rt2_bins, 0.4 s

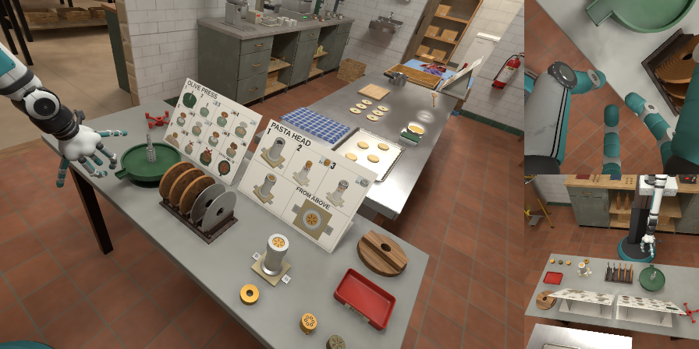R 643 -27 179, 38 -2 -92, -4 -100 0, 32, tips 0 -24 146, 113 -37 129, 14 19 147, -14 19 147, -113 -36 129. Base. Camera 347 -721 739, 68 37 -63, 57 -81 14

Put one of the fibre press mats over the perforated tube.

0 131 124 128 127 126 128 204 128 128 128 128 128 128 128 128 128 128 128 128 128 128 128 128 128 128
